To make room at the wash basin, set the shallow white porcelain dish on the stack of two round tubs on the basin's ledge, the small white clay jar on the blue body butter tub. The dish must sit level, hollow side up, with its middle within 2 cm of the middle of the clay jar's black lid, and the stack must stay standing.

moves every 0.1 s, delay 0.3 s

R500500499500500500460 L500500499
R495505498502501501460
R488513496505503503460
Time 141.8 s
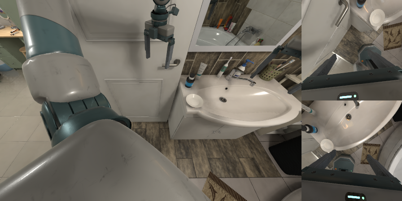C554 R637581333500600500571500430128e638529250 L512581376500600500571500430128e430495361

R477525493510506506460
R467536491515508508460
R459544490518510510469
R455548490520511512500
R453549491520511513500
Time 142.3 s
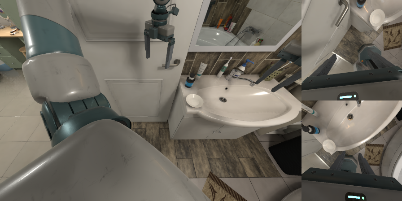C554 R633586333497600506568507427043e640532246 L512581376500600500571500430128e430495361

R453550492520511513500
R454551494520511513500
R455551495521512513500
R456552497521512513500
R457552500521511513500
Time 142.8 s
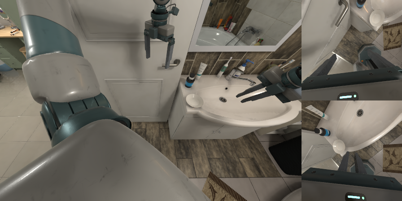C553 R614607330485592536552538424022e652553226 L512581376500600500571500430128e430495361

R459553503520511512500
R462553507520511512500
R466552511520511512500
R471551516520511512500
R478543517517509510500
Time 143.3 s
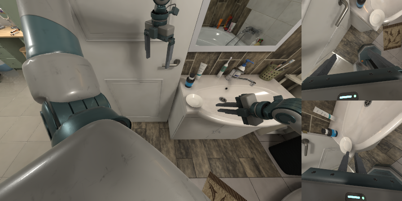C553 R598628331479575562532566432022e651579214 L512581376500600500571500430128e430495362

R486533516513507507500
R493520511509505504500
R497511506
hold
hold
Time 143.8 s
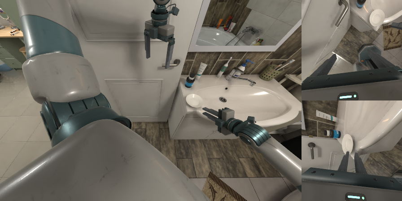C553 R590644337479558579515582444022e642604208 L512581376500600500571500430128e430495362

hold
hold
hold
R499501499
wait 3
R504508510
R507516521500499500500e498497519
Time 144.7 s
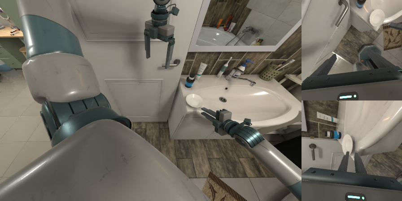C553 R589645338479556580514583446022e641607207 L512581376500600500571500430128e431495362

R505523530
R500523533
R495520529
R494514524
R494509518 L499500498
R496505513
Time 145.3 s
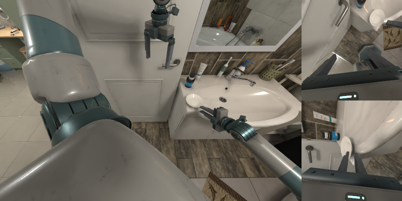C554 R590651347478556580514583446022e638608216 L512581376500600500571500430128e430495361

hold
hold
R499502502
hold
hold
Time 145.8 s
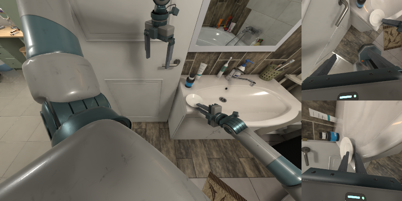C553 R589654353479556580514583446022e636609221 L512581376500600500571500430128e430495362

hold
R499502501500500500478
hold
hold
hold
R499496498
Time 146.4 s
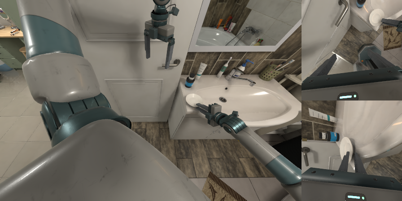C553 R589654354479556580514583446010e636609222 L512581376500600500571500430128e430495362

R500490498
R500477500
R500463503
R500450508501500500500
R499442514e511470518
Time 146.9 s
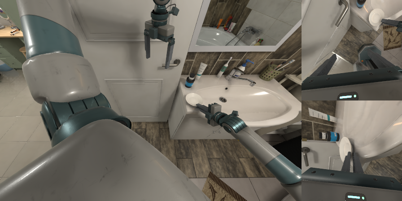C554 R589652353479556580514583445010e636608222 L512581376500600500571500430128e430495361

R499442521502500500500e509467525
R499445530
R499451539502500501500
R500458547502500501500
R500467553
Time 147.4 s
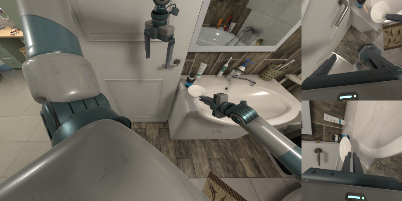C553 R589633359479556580514583446010e640600227 L512581376500600500571500430128e430495361

R500476558502500500500
R499484559502500500500
R499491559
R500496551503501500500
R500500539
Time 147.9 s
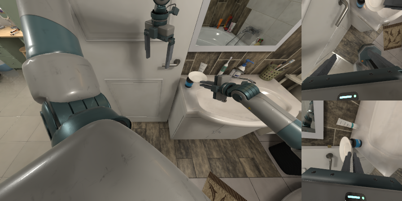C554 R589618381478555581514584447010e635586248 L512581376500600500571500430128e430495361

R501501524
R500501512
hold
hold
hold
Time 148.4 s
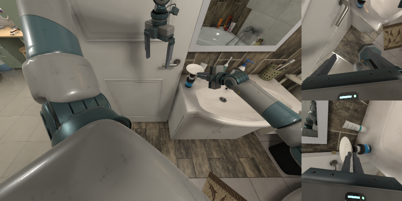C554 R589618396478553582513585449010e628584260 L512581376500600500571500430128e430495361

hold
R500506498499500500500
R500513497
R500517497499500501500
R500518497
R500514498
R500511498500500500500
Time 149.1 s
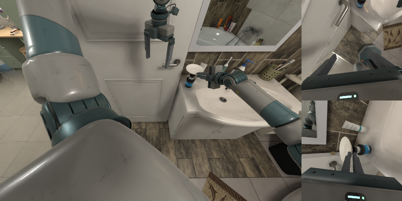C554 R588619397479554582514584448010e627584260 L512581376500600500571500430128e430495361

R499507499
hold
hold
hold
R500502498499500500530
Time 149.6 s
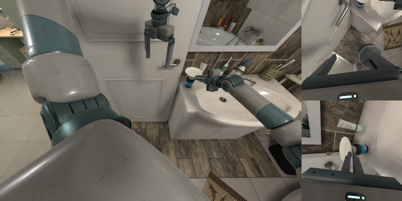C554 R588625397478554581513584447010e626587260 L512581376500600500571500430128e430495361

hold
hold
hold
R501497495
R503492488
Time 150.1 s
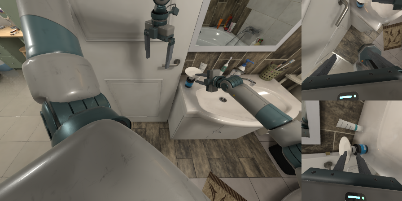C554 R588626397479554581513584447040e626587260 L512581376500600500571500430128e430495361

R506485477
R509476464
R512469453
R514464446
R513466448
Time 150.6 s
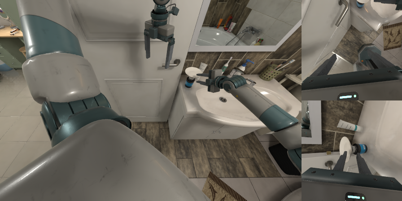C554 R590623393479555581513584447040e628587258 L512581376500600500571500430128e430495361

R511472456
R507481469
R503490482
hold
R500499497
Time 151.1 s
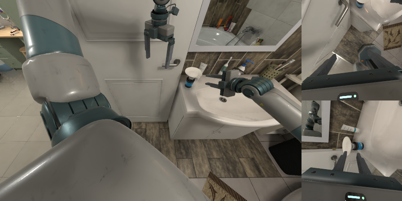C553 R595609373479554581513584447040e641582240 L512581376500600500571500430128e430495362

hold
hold
hold
hold
hold
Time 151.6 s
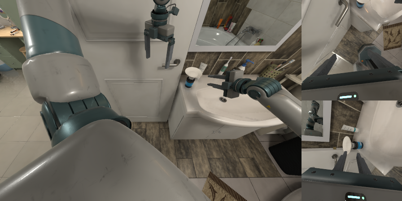C554 R595608371479555581513584447040e642581239 L512581376500600500571500430128e430495361

hold
hold
hold
hold
hold
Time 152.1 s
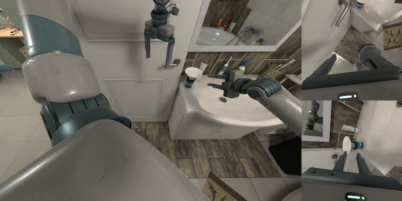C554 R595608371479555581513584447040e642581239 L512581376500600500571500430128e430495361

done
